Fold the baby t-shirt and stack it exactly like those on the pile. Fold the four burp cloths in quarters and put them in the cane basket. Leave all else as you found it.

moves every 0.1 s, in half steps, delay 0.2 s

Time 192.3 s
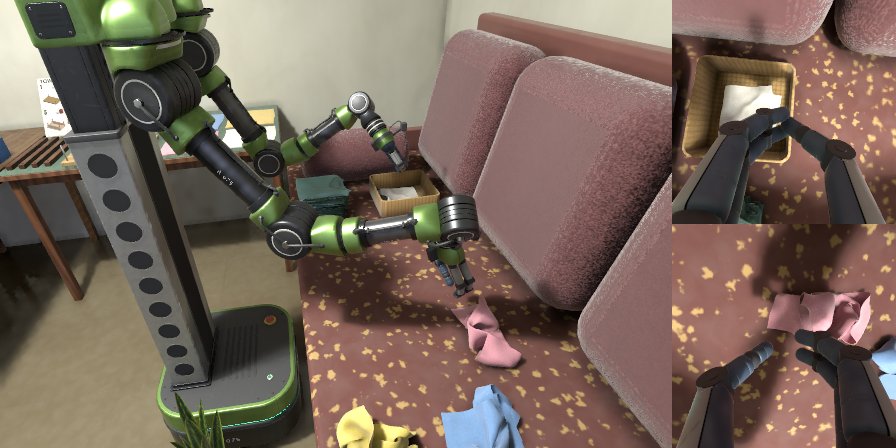C533 R562662429527596498542486411024t500479645i512520646m488520646e470620432 L546642551552585508515500401000t500506644i512497646m488498646e436633558

hold
hold
hold
R508524499498488505500t500502500i500497500m500498500
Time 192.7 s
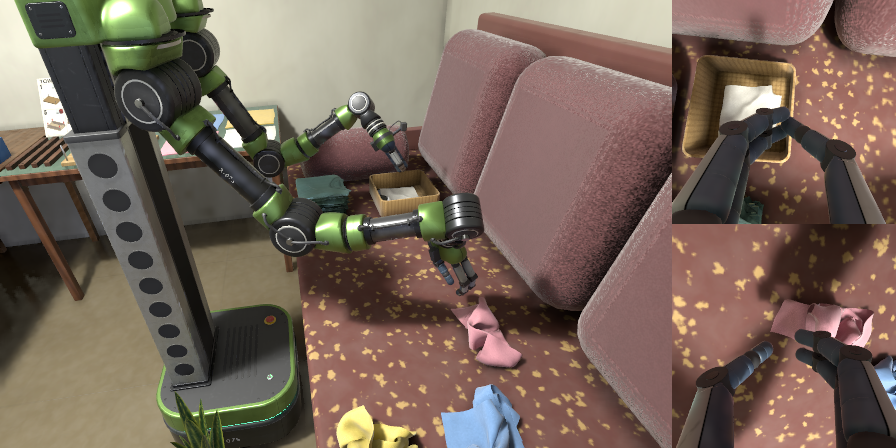C533 R562662430528596499549485414024t500479645i512520646m488520646e472619433 L546642551552585508515500401000t500506644i512497646m488498646e436633558

R517550499498476510500t500504498i500497499m500497499
R523570498498468514500t500502500i500498500m500498500
R523574498498466514500t500504499i500497499m500497499
R514564498498474510500t500500501i500500501m500500501
R504550500t500503499i500497499m500497499
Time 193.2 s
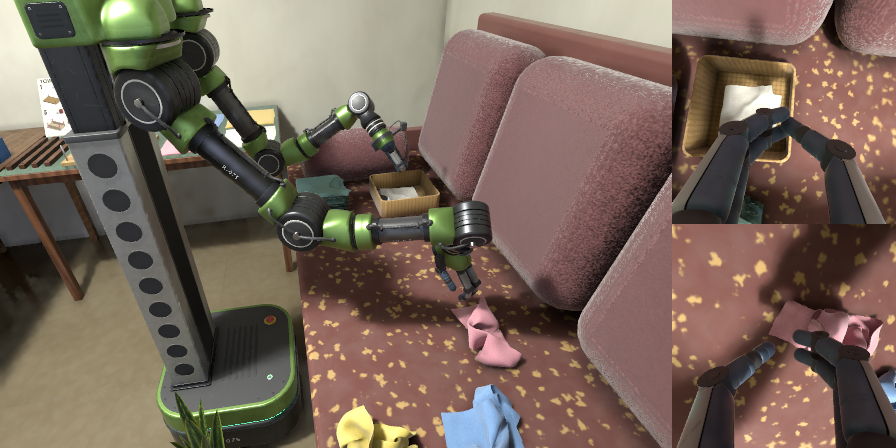C533 R565670430522597502560487421019t500482645i512518646m488518646e480611432 L546642551552585508515500401000t500506644i512497646m488498646e436633558

R498540501t500498501i500501501m500501501
R496534502
R496526502t500498501
R496518502 Li500501500
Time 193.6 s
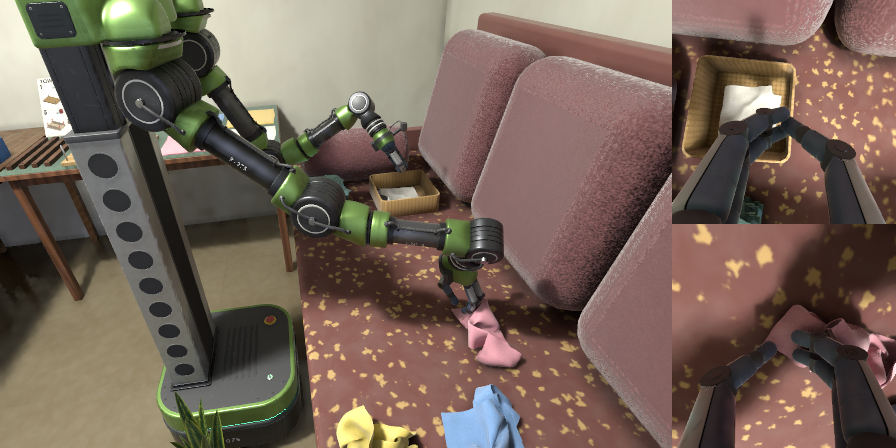C533 R567679430519598503567489427016t500483645i512516646m488516646e484606431 L546642551552585508515500401000t500506644i512497646m488498646e436633558

R496512500
R497510499
Li500501499
hold
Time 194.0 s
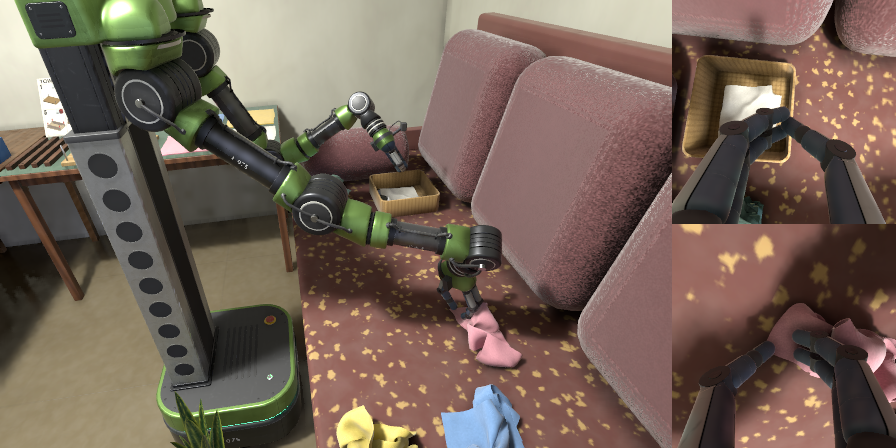C533 R567683430519598503568489427019t500481646i512517647m488518647e486604431 L546642551552585508515500401000t500506644i512497646m488498646e436633558

hold
hold
Rt500504500i500495500m500495500
R499502498
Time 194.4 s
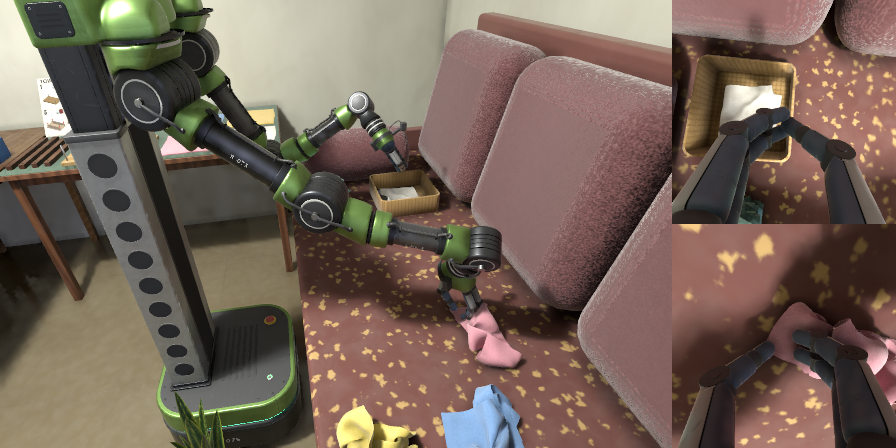C533 R567683430519598503568489427019t500482645i512517647m488517647e486603431 L545642551552585508515500401000t500506644i512498646m488498646e436633558

R502502495t500504500i500494500m500494500
R502502495t500504501i500494500m500494500
R502500495t500504500i500494500m500495500
R500500496t500505500i500494500m500495500
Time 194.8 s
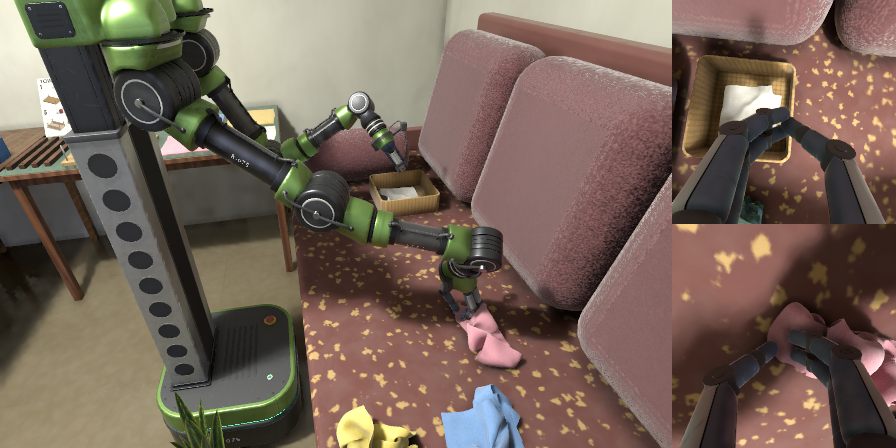C533 R567683429519598503568489427010t500486645i512512647m488512647e487602431 L546642551552585508515500401000t500506644i512498646m488498646e436633558

R502500495t500505500i500494500m500495500
R500500496t500505500i500494500m500495500
R498500496t500505500i500494500m500495500
Rt500506499m500495500
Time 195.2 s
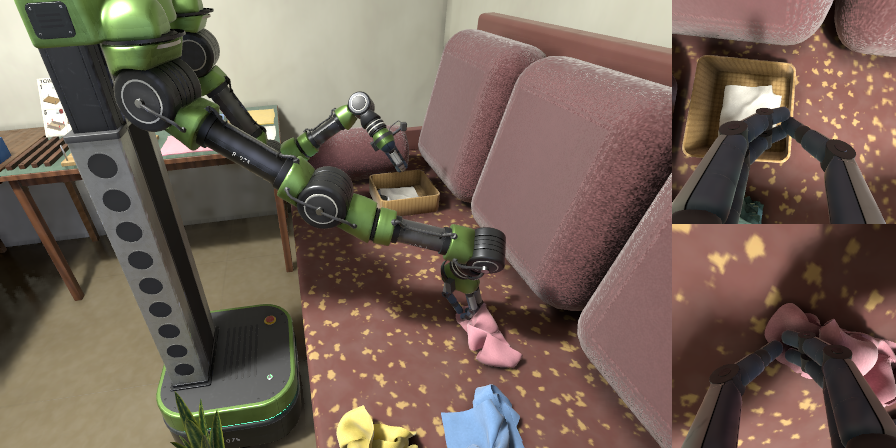C533 R569683428519598503568489427000t500491646i512505647m488506646e489599430 L546642551552585508515500401000t500506644i512498646m488498646e436633558

Rt500507499i500497499m500495500
R496500500t500507497i500494497m500496498
R494490501t500517491i500487493m500488494
R494478501t500525485i500480489m500481490
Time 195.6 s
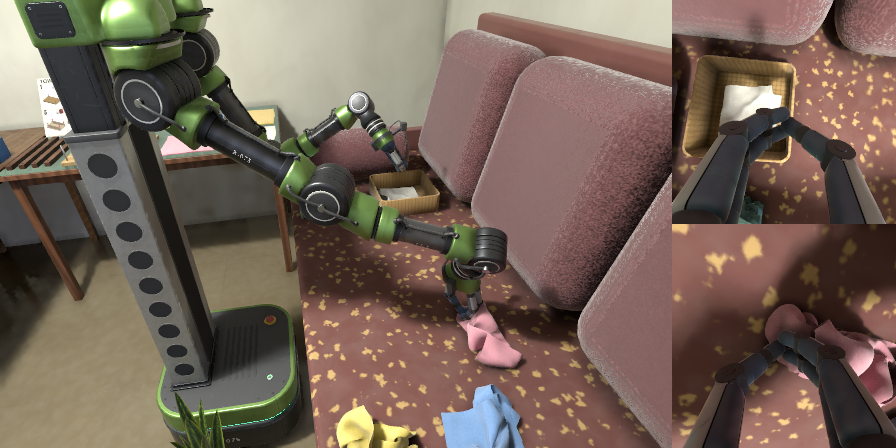C533 R569683428519598503568489427000t500493647i512502648m488504647e490598430 L546642551552585508515500401000t500506644i512498646m488498646e436633558

R496466502t500526484i500479488m500480489
R496462502t500523485
R496470502
hold
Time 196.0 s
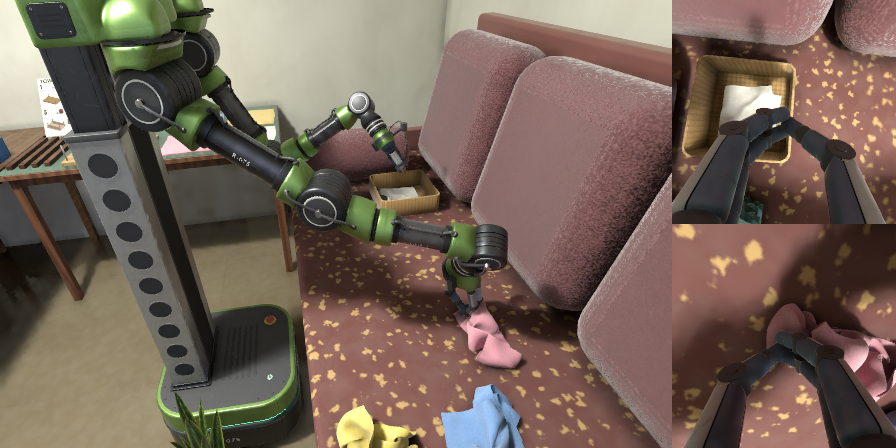C533 R569679428519598503567489427000t500499644i512499646m488501645e487602430 L546642551552585508515500401000t500506644i512498646m488498646e436633558

hold
hold
Rt500496502i500504501m500503501
Ri500505501
Rt500499501i500503500m500501501
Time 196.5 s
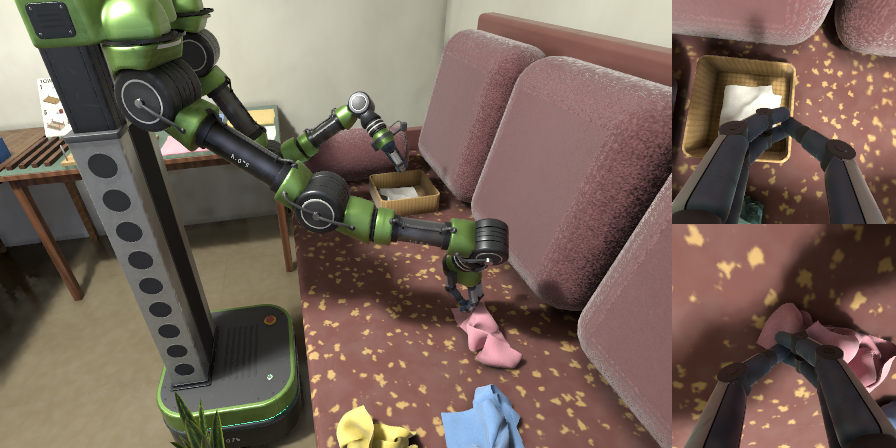C533 R569677428519598503567489427000t500499643i512499646m488501645e487602430 L546642551552585508515500401000t500506644i512497646m488498646e436633558

Rt500505498i500498498m500496498
R496496502t500504498m500496498
Rt500500499i500500499m500499499
Rt500499500i500501500
Rt500499500
R496498500
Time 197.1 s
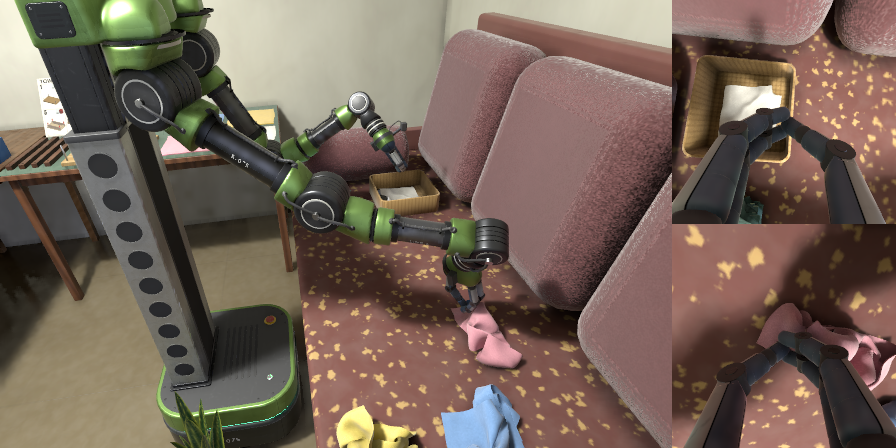C533 R569677428519598503568489427000t500496644i512503646m488503646e486603430 L546642551552585508515500401000t500506644i512498646m488498646e436633558

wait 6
Ri500501500
hold
hold
hold
R496498502502500499500t500498500i500502500m500501500
R495498502503500497500t500492501i500508501m500506501
R495500502504502494500t500484501i500515501m500514501
R495500502504502494500t500483501i500517501m500516501
R496500502503502492500i500512500
